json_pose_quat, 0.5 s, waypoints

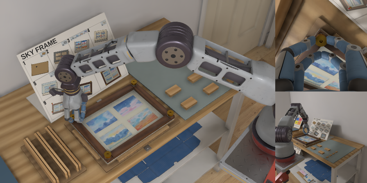R 913 384 858, 0 0 -100, 49 -87 0, 17, tips 19 -16 146, 18 17 146, -18 5 142, -18 -4 142. Base. Camera 155 914 1919, 45 -53 -72, -76 -65 0
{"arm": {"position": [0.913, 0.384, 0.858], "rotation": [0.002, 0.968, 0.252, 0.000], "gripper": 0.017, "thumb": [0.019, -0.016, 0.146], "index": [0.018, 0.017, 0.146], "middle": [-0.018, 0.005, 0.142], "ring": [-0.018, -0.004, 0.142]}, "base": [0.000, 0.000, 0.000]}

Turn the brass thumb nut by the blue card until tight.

{"arm": {"position": [0.910, 0.390, 0.859], "rotation": [0.001, 0.997, 0.079, 0.003], "gripper": 0.002, "thumb": [0.018, 0.016, 0.127], "index": [0.019, -0.028, 0.116], "middle": [-0.018, -0.028, 0.119], "ring": [-0.018, 0.028, 0.119]}}
